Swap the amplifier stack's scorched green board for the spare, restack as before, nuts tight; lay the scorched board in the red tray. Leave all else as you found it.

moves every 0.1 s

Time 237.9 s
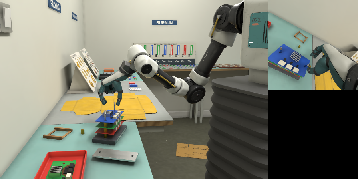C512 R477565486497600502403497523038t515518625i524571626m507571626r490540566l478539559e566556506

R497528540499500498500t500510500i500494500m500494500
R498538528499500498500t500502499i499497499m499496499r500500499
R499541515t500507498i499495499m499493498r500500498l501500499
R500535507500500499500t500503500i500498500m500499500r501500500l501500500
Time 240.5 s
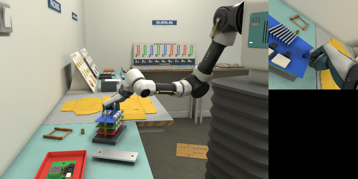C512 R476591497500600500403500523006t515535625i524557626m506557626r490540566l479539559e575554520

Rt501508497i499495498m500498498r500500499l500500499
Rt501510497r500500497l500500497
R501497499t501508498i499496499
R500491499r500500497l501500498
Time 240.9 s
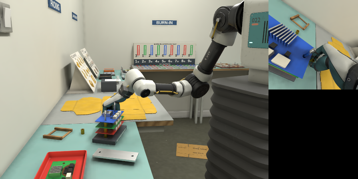C512 R476591497500600500403500523005t515537624i524556626m506557625r490540564l478539557e575554520

R500484500i499495499m500497499r500500497l501501498
R500474500
R501465499r500501498l500501498
R501456497r500501498
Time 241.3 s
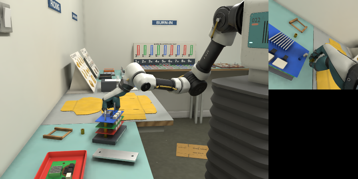C512 R476582497500600500403500523005t515537625i525556626m506557625r490541561l479541555e573551524

R501450495
R502446492t502508498l500500499
R505449487i498495498r500501499
R508460476
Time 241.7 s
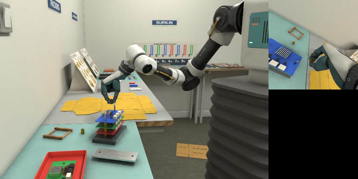C512 R477563494500600500403500523005t515537625i524556626m506557625r490541559l478541553e565546527

R511474466
R511489464t502509497i499494498m500496498r500500499l500500499
R510497470
R506501483
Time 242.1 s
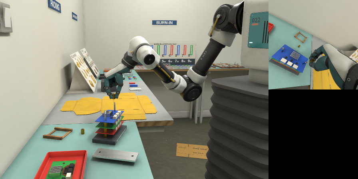C512 R481557482500600500403500523005t515537625i524556626m506557625r490542558l478541553e563555506

hold
R501499500
R501499500
hold
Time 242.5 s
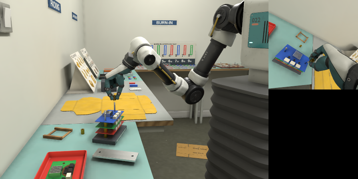C512 R482558481500600500403500523005t515537625i524556626m506557625r490542558l478541552e564556503

R501500498499500500500
R502503498497500501500
R502505499497500502500
R502505500
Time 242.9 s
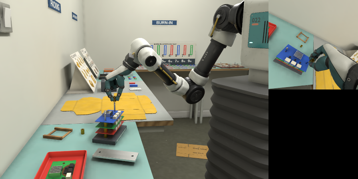C512 R482559481499600498403500523005t515537625i524556626m506557625r490542558l478541552e566556505

R501504500
R500504499
R500503498
R501502499
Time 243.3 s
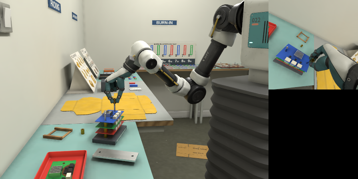C512 R482561481499600497403499523005t515537625i524556626m506557625r490542558l478541552e567557506

hold
hold
R501498499
R501500499
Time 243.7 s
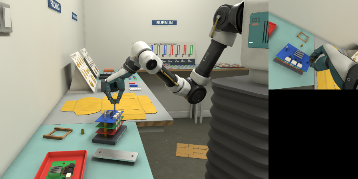C512 R482561481499600497403499523005t515537625i524556626m506557625r490542558l478541552e567557506

R501509498
R501519499
R501521499
R501515499
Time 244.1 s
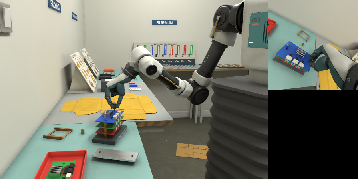C512 R482567481499600497403499523005t515537625i524556626m506557625r490542558l478541552e571558506

R501507499
R501502499
hold
hold
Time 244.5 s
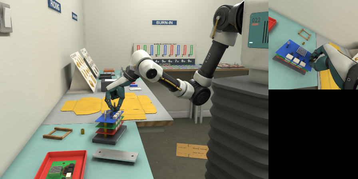C512 R482570481499600497403499523005t515537625i524556626m506557625r490542558l478541552e572558505

Rt501506498i499495498m500498499r500501499
Rt500502500i500498500m500499500r500500499
Rt500499500i500501500m500501500r500499500
Rt500497500i500503500m500503500r500500501
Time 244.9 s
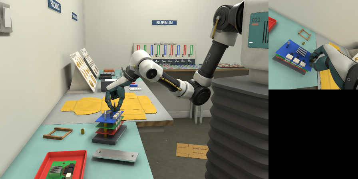C512 R482570481499600497403499523006t515536625i525556626m507558625r490542558l478541552e572558505

Rt500495500i500505500m500505500
R500498499t500490499i500513499m500511499r500499503l500499503
Rt500493500i499510499m500507500r500497504l500499504
Ri499505499l500499502
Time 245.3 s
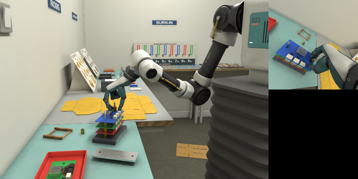C512 R482570481499600497403499523025t515527624i525567625m507567625r491540561l478540555e572558505

Rr500500502l500500502
Ri500499500r500500502l500500503
hold
Rr500500502l501500502
R501497499r500501502
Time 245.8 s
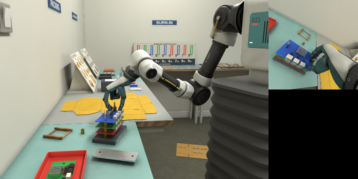C512 R482570481499600497403499523026t515526625i524567625m507567625r491539564l478540559e572558505

R501493499
R501487499l500499501
R501482499
R500477499
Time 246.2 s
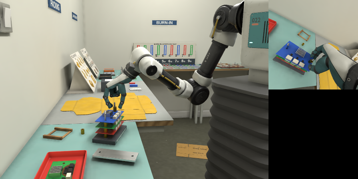C512 R482566481498600497403499523026t515526625i524567625m507567625r491540566l479539560e570558506

R496471498
R490467496
R473476492
R456489487501500499500
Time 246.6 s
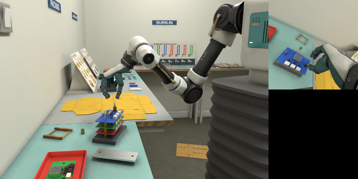C512 R478556480498600497403499523026t515526625i524567625m507567625r491540566l479539560e561555502

R445500484
R446508483
R453522486501500500500
R462536489
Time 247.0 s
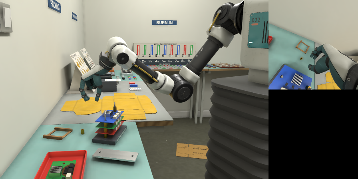C512 R457559474500600498403501523026t515526625i524567625m507567625r491540566l479539560e548550488

R475548493
R486552495501500501500
R494547498
R498539498
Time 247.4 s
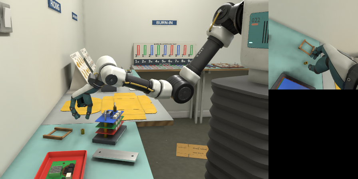C512 R450577471501600499403501523026t515526625i524567625m507567625r491540566l479539560e549550484

R501522500
hold
R501499500
hold
hold
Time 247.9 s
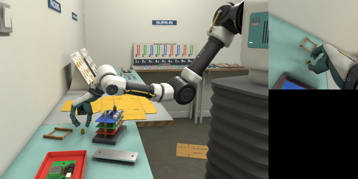C512 R449584472500600499403500523026t515526625i524567625m507567625r491540566l479539560e550551484

R502507500501500500500
R502516501
R502519501
R501514501501501500500
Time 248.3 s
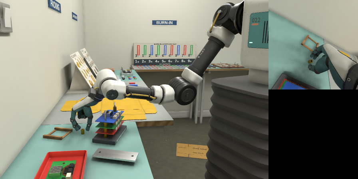C512 R449589472500600500403500523026t515526625i524567625m507567625r491540566l479539560e551552484

R502507500
hold
hold
hold
Rt500506500i500495500m500495500
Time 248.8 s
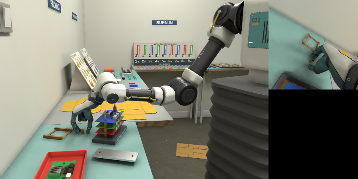C512 R450591472500600501403500524026t515526625i524567625m507567625r491540566l479539560e551552483

hold
Rt500506500i500495500m500495500
Rt500506500i500495500m500495500
Rt500505500i500495500m500495500
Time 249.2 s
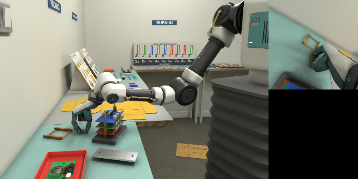C512 R450591472500600501403500524012t515534625i524561625m507561625r491540566l479539560e551552483

Rt500506500i500495500m500495500
Ri500495500m500495500
Rt500502499i499499500m500499500
Rt501507498i499498499m500498499l500501499
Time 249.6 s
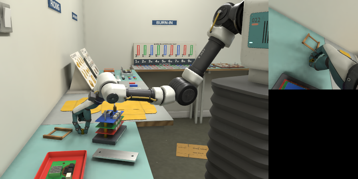C512 R450591472500600501403500524006t515536625i524557626m507557626r491540566l479539560e551552483

Rt501510496i499497498m499497498r499500497l501500497
R501497500i499496498l501500497
R501492500t501509497i499495498m500496498r500500497l501500497
R501484499m500496498r500500497l501500497
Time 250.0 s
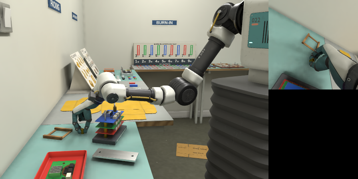C512 R450590472501600501403500524005t515538624i524558625m506557625r490540563l479539557e551552483

R501472499
R501463498r500500497l500501498
R503454497
R506449495
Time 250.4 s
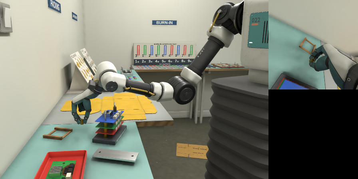C512 R450578472500600501403500524005t515538624i524558625m506557625r490540559l479540554e549551483

R512446491r500501499l500501499
R519450487
R529461479
R537473473t500508498r500501499l500501499
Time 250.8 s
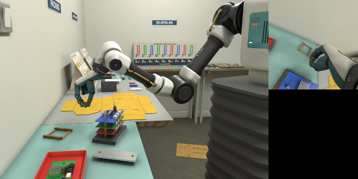C512 R456560467500600501403500524005t515538624i524558625m506557625r490541558l479541553e548550479

R543486470
R543494471
R536501475
R527503481
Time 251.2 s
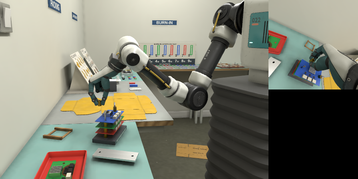C512 R472557456500600501403500524005t514537625i524558625m506557625r490542558l478542552e559554467

R515502490
hold
hold
R501499499
